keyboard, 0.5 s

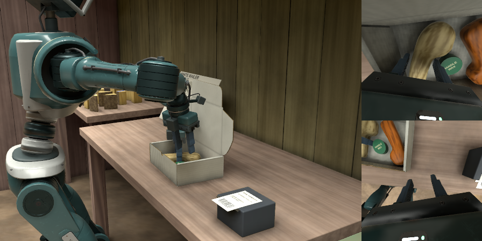R 8 382 1150, 14 98 16, 72 1 -69, 46. L -16 518 1436, 0 100 0, 10 0 -100, 61. Base. Camera 543, 0 25 97, 100 1 0

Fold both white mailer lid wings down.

R> d54 r17 w10 i6 q20 l1 L> a5 r65 w2 k1 e5 l2
